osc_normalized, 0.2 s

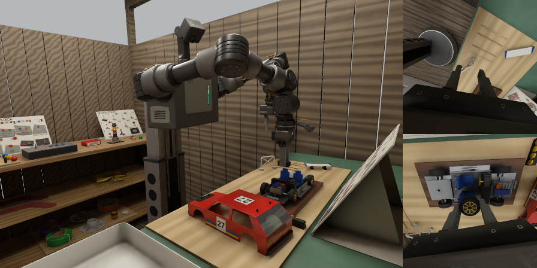R 549 -58 973, -1 0 -100, 8 -100 0, 43. L 397 249 1046, 0 1 -100, 100 10 0, 38. Base. Camera 787 -906 1215, -57 80 -16, 82 58 -3

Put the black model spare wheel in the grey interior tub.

[0.075, 0.251, -0.025, 0.003, -0.001, 0.034, 0.40, 0.000, 0.002, -0.001, 0.000, 0.000, 0.000, 0.31, 0.000, 0.000, 0.000]
